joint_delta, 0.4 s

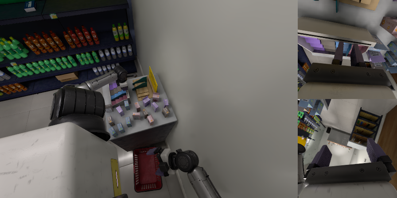R joints 58 12 -101 105 102 -68 64, 210 72 241, -71 19 -68, 18 -88 -44, 94. L joints -41 35 39 96 49 -81 -27, 139 634 135, 0 0 -100, 1 -100 0, 22. Torso joints 622. Base. Head 74 60. Camera 178 64 895, 13 48 -87, 96 -27 0

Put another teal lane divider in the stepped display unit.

L660583398369496488509500 B500500500
